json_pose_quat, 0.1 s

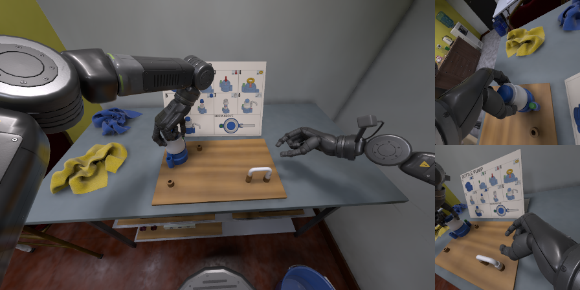R 467 -227 115, 0 82 -57, 100 1 0, 13, tips 15 27 124, 15 67 126, 7 44 74, -10 40 66, -21 39 60. L 536 124 112, 0 0 -100, 50 -86 0, 50, tips 15 -15 124, 24 -79 125, 6 -80 125, -10 -40 63, -21 -39 56. Base. Head -3 37. Camera 150 -7 463, 70 -4 -71, -5 -100 0
{"right": {"position": [0.467, -0.227, 0.115], "rotation": [0.328, -0.625, -0.628, -0.326], "gripper": 0.013, "thumb": [0.015, 0.027, 0.124], "index": [0.015, 0.067, 0.126], "middle": [0.007, 0.044, 0.074], "ring": [-0.010, 0.040, 0.066], "little": [-0.021, 0.039, 0.060]}, "left": {"position": [0.536, 0.124, 0.112], "rotation": [0.002, 0.966, 0.260, 0.000], "gripper": 0.050, "thumb": [0.015, -0.015, 0.124], "index": [0.024, -0.079, 0.125], "middle": [0.006, -0.080, 0.125], "ring": [-0.010, -0.040, 0.063], "little": [-0.021, -0.039, 0.056]}, "base": [0.000, 0.000, 0.000], "head": [-0.047, 0.652]}

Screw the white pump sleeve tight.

{"right": {"gripper": 0.012, "index": [0.015, 0.067, 0.125], "little": [-0.021, 0.040, 0.059]}, "left": {"position": [0.536, 0.125, 0.106], "rotation": [0.001, 0.997, 0.080, -0.001], "gripper": 0.035, "thumb": [0.018, -0.051, 0.114], "index": [0.022, -0.059, 0.121], "middle": [0.006, -0.061, 0.120], "ring": [-0.010, -0.040, 0.061], "little": [-0.021, -0.039, 0.054]}, "head": [-0.049, 0.651]}
